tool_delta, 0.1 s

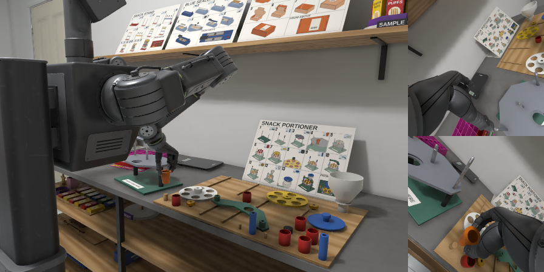R -135 299 1041, 1 100 0, 60 0 80, 37, tips 13 13 104, 20 63 106, 5 63 105, -8 35 50, -18 34 45. L -267 89 1308, 0 100 0, -89 0 -46, 54, tips 13 6 104, 12 -85 105, 5 -36 62, -8 -34 55, -18 -32 50. Base. Camera 420, 0 16 99, 100 -1 0

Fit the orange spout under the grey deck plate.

R501506431500500487485t500509499i500495499m500497499r500501498l500501499 L500500500500500500501t500500500i500500500m500500499r500500500l500500500 B500500500
